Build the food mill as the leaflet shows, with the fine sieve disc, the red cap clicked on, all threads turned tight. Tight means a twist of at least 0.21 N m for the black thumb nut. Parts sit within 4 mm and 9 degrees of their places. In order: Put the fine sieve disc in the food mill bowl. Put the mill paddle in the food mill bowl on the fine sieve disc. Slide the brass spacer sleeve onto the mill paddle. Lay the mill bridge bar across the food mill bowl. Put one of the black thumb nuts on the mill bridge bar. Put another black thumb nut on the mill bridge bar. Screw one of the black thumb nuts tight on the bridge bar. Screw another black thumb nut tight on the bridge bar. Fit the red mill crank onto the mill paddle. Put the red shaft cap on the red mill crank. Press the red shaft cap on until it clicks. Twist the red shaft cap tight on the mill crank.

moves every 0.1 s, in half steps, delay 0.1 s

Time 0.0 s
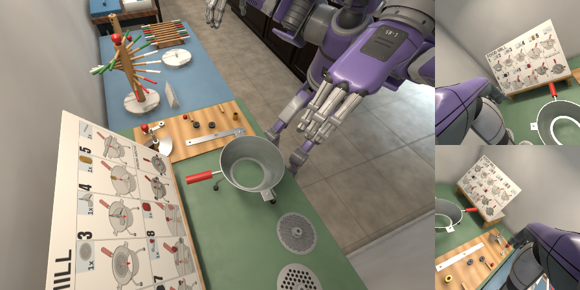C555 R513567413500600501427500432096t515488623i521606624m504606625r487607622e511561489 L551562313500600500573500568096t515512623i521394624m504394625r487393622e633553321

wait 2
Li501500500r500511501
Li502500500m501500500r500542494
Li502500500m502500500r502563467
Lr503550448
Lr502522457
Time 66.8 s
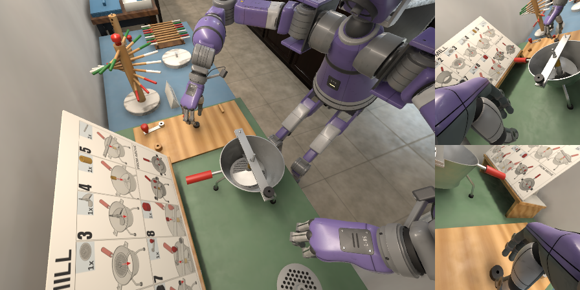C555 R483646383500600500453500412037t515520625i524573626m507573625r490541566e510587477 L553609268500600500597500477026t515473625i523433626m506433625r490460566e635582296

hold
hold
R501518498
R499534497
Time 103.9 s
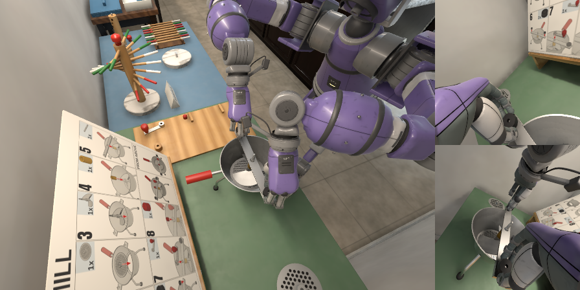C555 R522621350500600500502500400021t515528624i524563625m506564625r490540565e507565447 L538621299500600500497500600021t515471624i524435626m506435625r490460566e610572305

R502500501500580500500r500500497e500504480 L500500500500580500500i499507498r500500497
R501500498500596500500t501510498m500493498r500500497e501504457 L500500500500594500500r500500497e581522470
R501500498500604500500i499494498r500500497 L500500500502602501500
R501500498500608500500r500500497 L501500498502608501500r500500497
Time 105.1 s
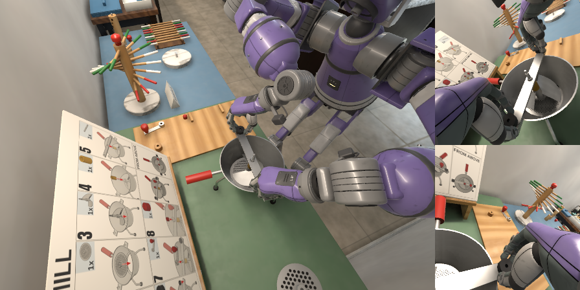C555 R522621350500600500414500551020t515529624i524563625m507564625r490542556e522556409 L538621298500600500586500450020t516471624i524435625m506436625r490458557e630582297

R500500500502534501500 L498498504500540500500
R499500502500508500500 L500498504500510500500
hold
R500500500 Lt500488497m500503499r500499500
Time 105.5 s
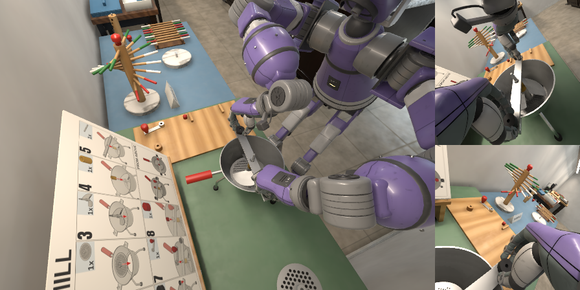C555 R522621350500600500429500571020t515529624i524563625m506564625r489543556e526557403 L538621298499600501570501428020t515471625i524436625m506436625r490457556e622584299

Rt501505499i500498499m500498499 Lt500494499i500503500m500501500
Rt500499500i500501500m500501500 L499500502t501500500i500499500m500500499r500501500
L499500502498500499500t500501500m500499500r500501500
Rt500499500i500502500m500502500 Lt500501500i500498500m500498500
R500500500500474500500t500498500i500502500m500502500 L502500501498472499500t500501500i500497500m500497500
R500500500500432500500t500497500i500503500m500503500 L500500500499428497500t500502500i500496500m500496500
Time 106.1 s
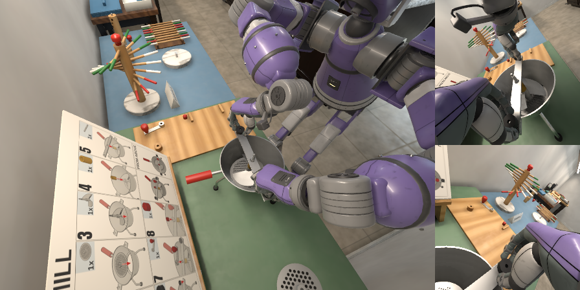C555 R522621350500600500429500571023t515527624i524565625m506566625r489543556e526557403 L538621299500600500570501428024t515474625i524434625m506435625r490458556e621584299

R501498503500408500500t500497500i500503500m500503500 L502500501500404500500t500503499
R501498503500404500500i500503500m500503500r500499502e473478562 L501498503499404502500m500499500
R500500500500404500500r500499505 L499500502502404501500m500499501r500501504e538470497
R500500500500406500500r501497506 L500500500502406501500r500501505
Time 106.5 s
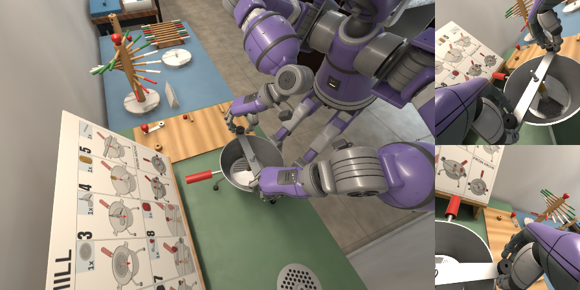C555 R522621350500600500402500518030t515524624i524568625m506569625r489543556e521553413 L538621299501600499598499482030t515476624i524431625m506431625r490458556e634581296

R500498500500406500500r501498506 L500500500502404501500t500499500r500501505
R500500500498402499500r500499505 L500500500500398500500r500501506
R499500502498398499500e466524592 L498500499500394500500e446496509
R499500502500396500500r500500502 L498498499500394500500
